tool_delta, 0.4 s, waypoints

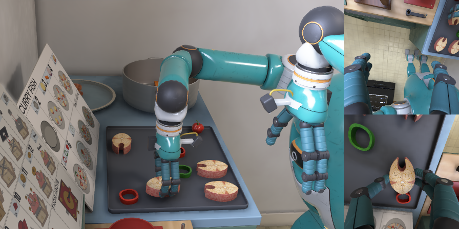R 29 611 837, -1 100 2, 30 2 -96, 49, tips 0 -33 145, 12 34 147, -12 34 147. L 244 388 625, 0 100 0, -26 0 96, 126, tips 0 75 145, 12 -74 147, -12 -74 147. Base. Camera 651, 4 45 89, 100 -8 0

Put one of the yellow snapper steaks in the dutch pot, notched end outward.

R525424450499500498486t500506499i500496500m500496500 L500500500 B500500500
